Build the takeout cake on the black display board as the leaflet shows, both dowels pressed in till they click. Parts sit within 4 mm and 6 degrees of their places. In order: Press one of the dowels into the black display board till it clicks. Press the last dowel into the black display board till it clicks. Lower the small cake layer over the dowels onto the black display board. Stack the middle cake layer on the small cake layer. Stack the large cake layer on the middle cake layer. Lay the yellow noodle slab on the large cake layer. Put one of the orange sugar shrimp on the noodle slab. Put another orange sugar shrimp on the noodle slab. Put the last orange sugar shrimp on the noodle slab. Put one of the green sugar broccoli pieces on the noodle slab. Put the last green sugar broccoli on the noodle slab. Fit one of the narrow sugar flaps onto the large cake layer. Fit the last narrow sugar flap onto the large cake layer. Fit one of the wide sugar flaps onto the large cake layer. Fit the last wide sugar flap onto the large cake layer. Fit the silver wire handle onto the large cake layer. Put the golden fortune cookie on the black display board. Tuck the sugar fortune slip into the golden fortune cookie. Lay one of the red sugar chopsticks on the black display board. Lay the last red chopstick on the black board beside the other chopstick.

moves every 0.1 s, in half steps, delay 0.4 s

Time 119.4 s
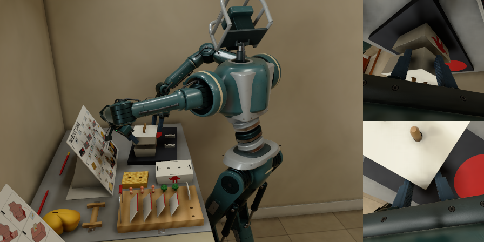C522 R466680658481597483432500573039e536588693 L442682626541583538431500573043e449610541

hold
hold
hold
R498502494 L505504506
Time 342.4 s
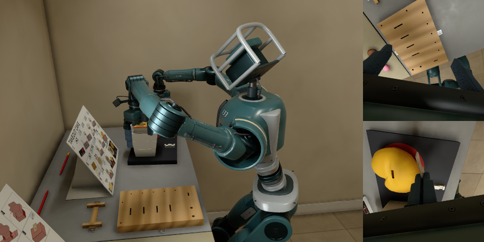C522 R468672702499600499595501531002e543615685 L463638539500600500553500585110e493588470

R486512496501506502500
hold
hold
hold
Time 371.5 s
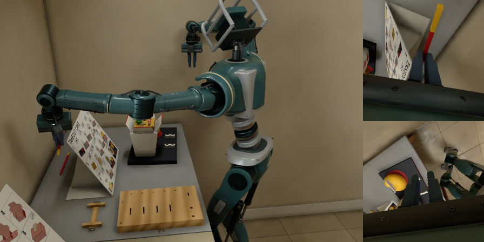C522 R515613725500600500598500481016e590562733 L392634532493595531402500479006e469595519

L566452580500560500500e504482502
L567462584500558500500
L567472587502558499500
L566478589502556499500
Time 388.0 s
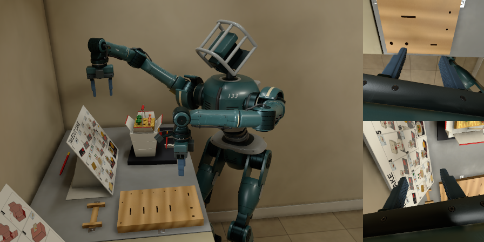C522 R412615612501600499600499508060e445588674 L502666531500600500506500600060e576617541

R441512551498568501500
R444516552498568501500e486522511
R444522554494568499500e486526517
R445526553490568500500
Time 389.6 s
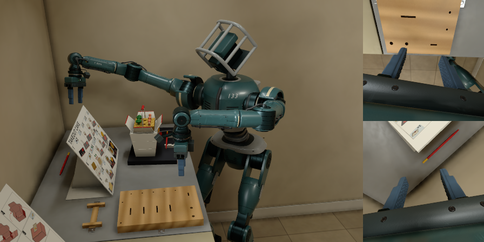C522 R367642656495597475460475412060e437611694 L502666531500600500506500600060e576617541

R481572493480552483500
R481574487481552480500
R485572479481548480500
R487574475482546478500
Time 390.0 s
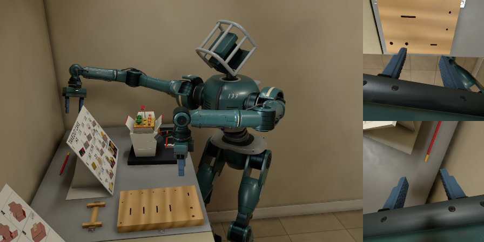C522 R362657660493593464424471442060e436621700 L502666531500600500506500600060e576617541

R487576469482544478500
R488574466482542478500
R490568466485536482500
R492562468486532483500
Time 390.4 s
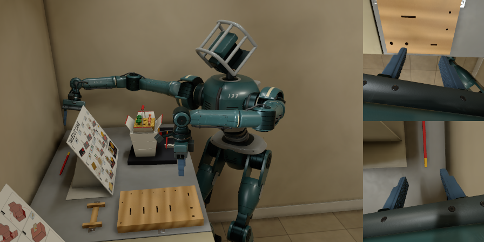C522 R358673656491588454405479479060e436626701 L502666531500600500506500600060e576617541

R494548474490524488500
R496534483494516489500
R498516491
R499506496499502498500
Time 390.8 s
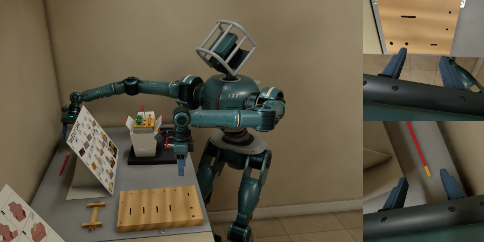C522 R355689649489584446401493510060e434630696 L502666531500600500506500600060e576617541

hold
hold
R499510493501498502470
R497522484
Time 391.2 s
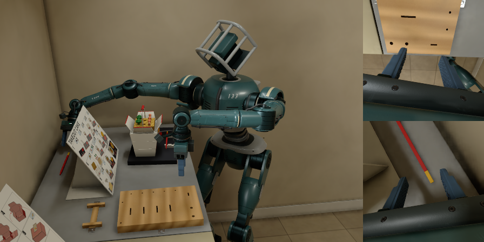C522 R355695646488582444402500521060e433634692 L502666531500600500506500600060e576617541

R495530478500496500500
R493530479
R495528478
R495524481
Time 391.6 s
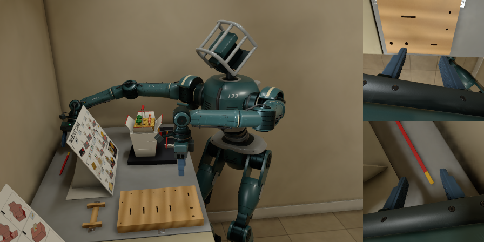C522 R354697645488582444402500520054e433634691 L502666531500600500506500600060e576617541

R497518490
R499512496
R499508498
R500508500
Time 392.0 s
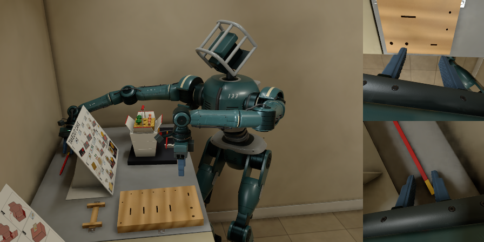C522 R353703640489582444402500519030e431639683 L502666531500600500506500600060e576617541

R500508500
hold
hold
R500504500
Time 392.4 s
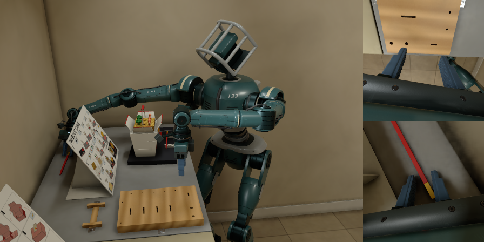C522 R353705639489582444402500519029e431642679 L502666531500600500506500600060e576617541

R500500500502500499497
hold
R500498500500500500497
hold
R500500500500500500497
hold
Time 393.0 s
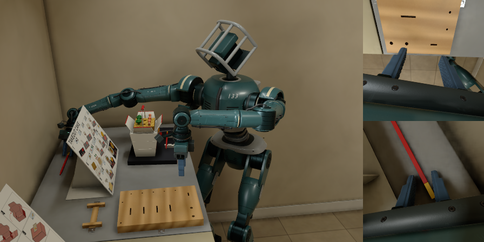C522 R353705639489582444402500519026e431641679 L502667531500600500506500600060e576617541

R500500500500500500497
hold
R500500500500500500497
R500500500
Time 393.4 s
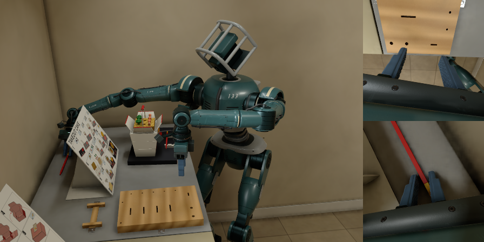C522 R353705639489582444402500519020e431641679 L502666531500600500506500600060e576617541

R500500500500500500497
hold
R500500500500500500497
hold
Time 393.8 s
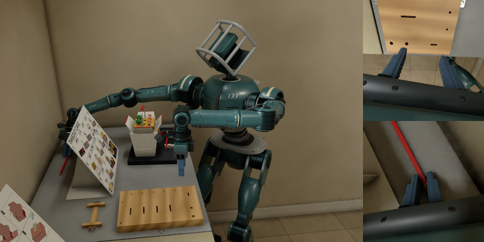C522 R353705639489582444402500519014e431641679 L502666531500600500506500600060e576617541

hold
hold
R500498500
hold
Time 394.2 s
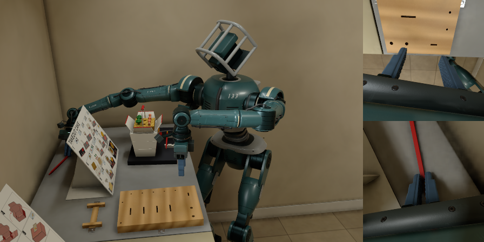C522 R353705639489582444402500519007e431641679 L502666531500600500506500600060e576617541

hold
hold
R501486502
R504470502
R508460506
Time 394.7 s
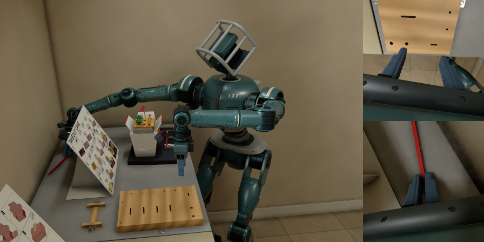C522 R353704639489582444402500519008e431641680 L502666531500600500506500600060e576617541

R509458508
R509464508
R507472505
R505486503
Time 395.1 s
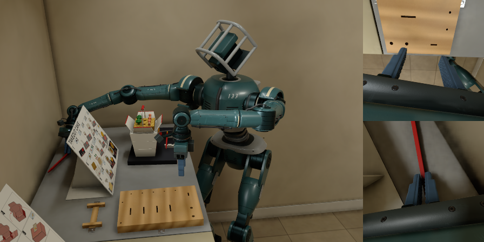C522 R353700639489582444402500519008e431638682 L502666531500600500506500600060e576617541

R503496500
hold
hold
R499480506
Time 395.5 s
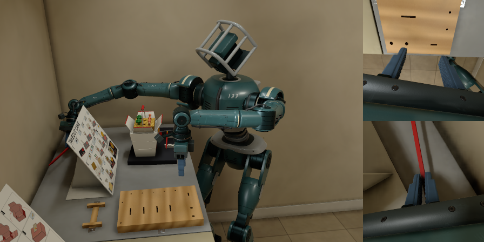C522 R355693641489582444402500519008e432633690 L502666531500600500506500600060e576617541

R497456513
R499430521
R499410524500498500500
R500398528
R502396527500498500500
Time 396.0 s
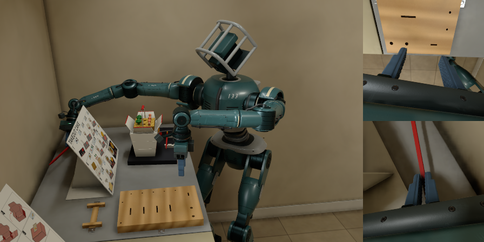C522 R355692641489582444402500519008e433632691 L502667531500600500506500600060e576617541

R506396526500498500500
R509396524
R511396522500498500500
R514398520500496500500
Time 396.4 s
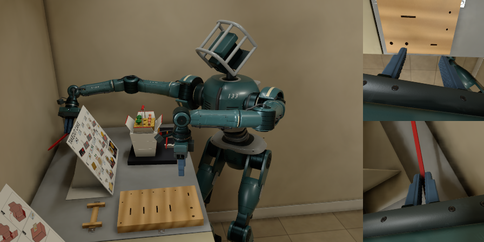C522 R355673646489582444402500518008e434627695 L502666531500600500506500600060e576617541

R521398516e509454492
R529398513501498502500
R539400509501498502500
R548408502500496500500
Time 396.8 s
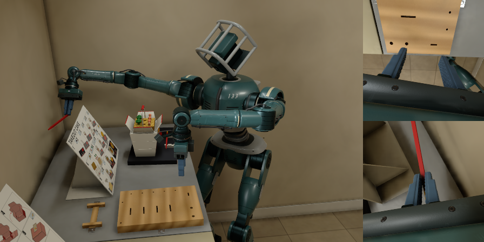C522 R357651652490582443402500517008e435621695 L502666531500600500506500600060e576617541

R565420490
R578438482
R588464471500498500500e504542543
R592490460
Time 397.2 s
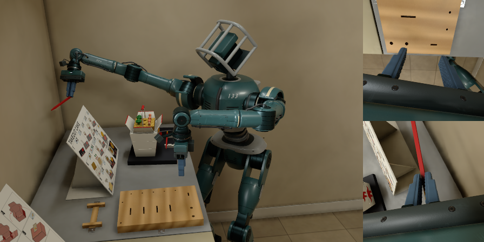C522 R363628655491582444401499516008e437612696 L502666531500600500506500600060e576617541

R582518461500498497500
R569532464
R548534473
R527528483499498498500
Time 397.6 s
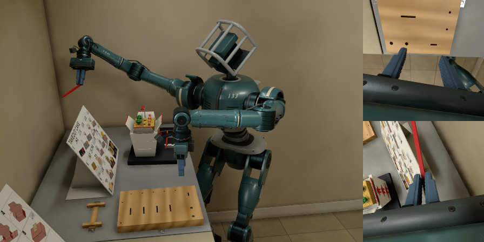C522 R379614651491582443401499514008e440615705 L502666531500600500506500600060e576617541

R511516491
hold
R502502499
hold
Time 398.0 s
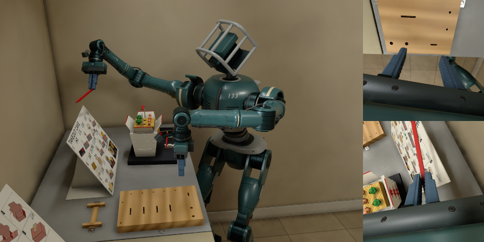C522 R394619644492582444401499514008e440625710 L502666531500600500506500600060e576617541

hold
B500502497
B501505492
B503509487
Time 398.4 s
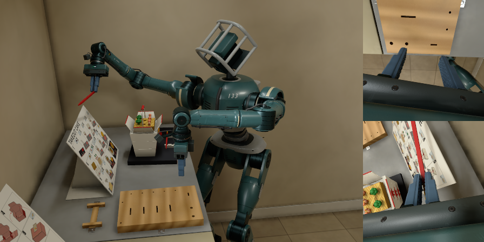C522 R395621643492582443401500513008e441627711 L502666531500600500506500600060e576617541

B504513482
B504516477
B505520472
B506523468
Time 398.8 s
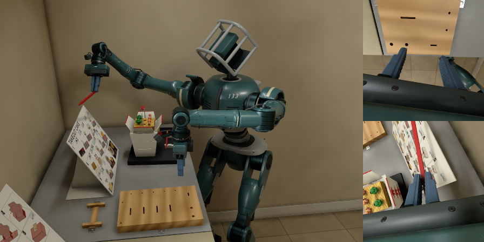C522 R396621645492582443401500515008e442627712 L501666531500600500508500600060e576617540

B507525464
B508528460
B509531456
B510532453
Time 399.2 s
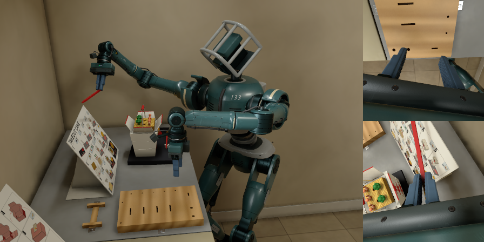C522 R401621651487582444402500522008e451627715 L497666530500600500515500599060e573617534

B511534450
B511536448
B511537446
B511537446
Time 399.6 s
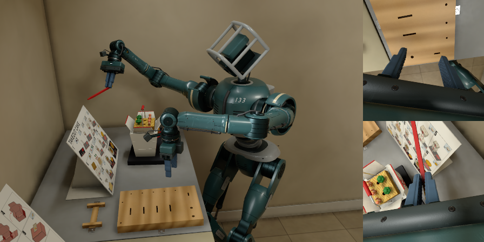C522 R411621661480582446406500534008e467627718 L491666529500600500528500596060e567617524

B511538445
B511538445
B511537446
B511537447
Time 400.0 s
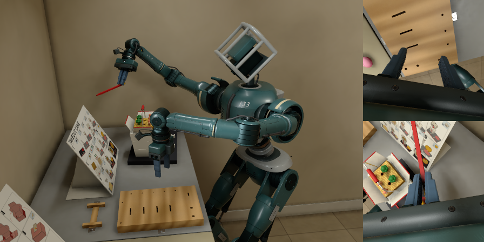C522 R425621673472582450413500549008e489627720 L482666530500600500543500590060e556617512

B511536449
B511534451
B510532453
B509530456
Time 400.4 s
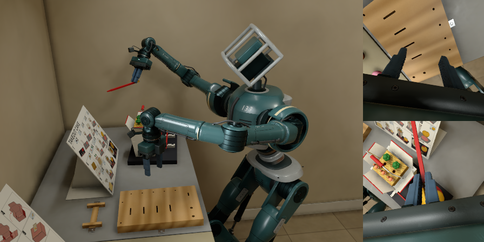C522 R441621682464582455422500563008e512627717 L474666531500600500557500582060e544617502

B508528460
B507525463
B506522467
B505520471
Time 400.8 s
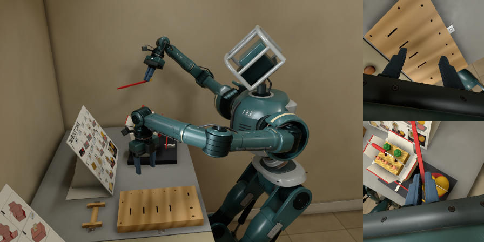C522 R456621688458582461432500574008e532627712 L466667534500600500569500572060e531617494

B504516477
B503513482
B503509487
B502506492
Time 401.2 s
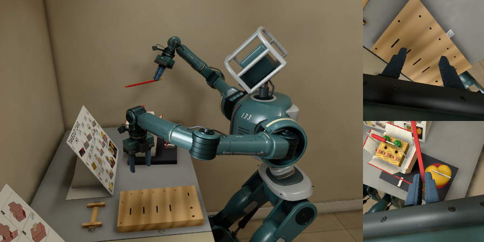C522 R468621691454582466441500581008e547627706 L461666537500600500576500565060e520617490

hold
hold
hold
hold
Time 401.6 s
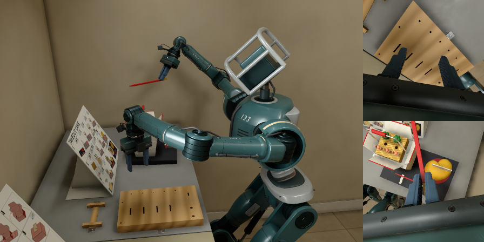C522 R473621692452582468445500583008e554627702 L459666538500600500580500561060e515617488

hold
R513512500500490500500
R526524500500478500500
R538538499500466500500
R548548499500458500500
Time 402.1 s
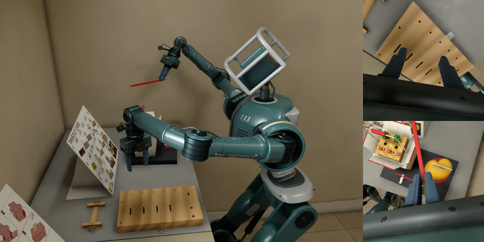C522 R473621692452582468445500584008e555627702 L459666538500600500580500560060e514617488

R550552498500454500500
R549552493500452500500
R548552492500454500500e523524502
R546554490500454500500
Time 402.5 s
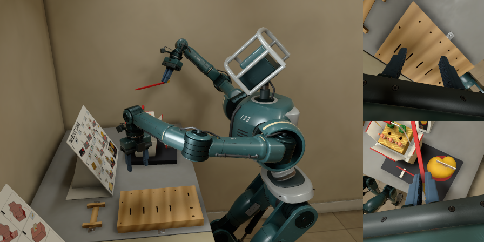C522 R478626691458582462433500574008e557631703 L459666538500600500580500560060e514617488

R539564488499454498500
R528574487499456498500
R514586489500462500500
R497590490500470500500
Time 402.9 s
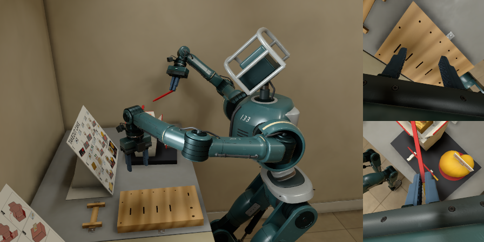C522 R489638690473582449411499546008e562639703 L459666538500600500580500560060e514617488

R484592493500478500500
R475590495500484500500
R475586498500488500500
R476584496501492502500
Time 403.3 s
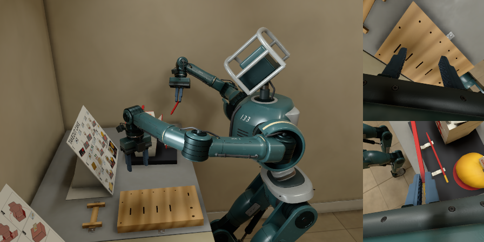C522 R496654687491582443401500515008e566643703 L459666538500600500580500560060e514617488

R482576497501496502500
R486566499500498500500
R490550500
R493536501
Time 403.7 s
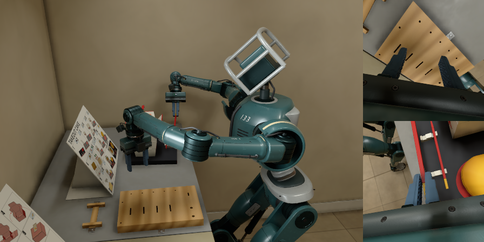C522 R491674686500582442400500501008e564640703 L459666538500600500580500560060e514617488

R497518500
hold
hold
hold
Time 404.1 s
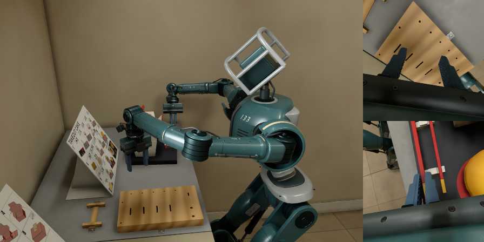C522 R488689686501582442400500498008e561638703 L459666538500600500580500560060e514617488

R499510498
R498520494
R498522494
R499516496
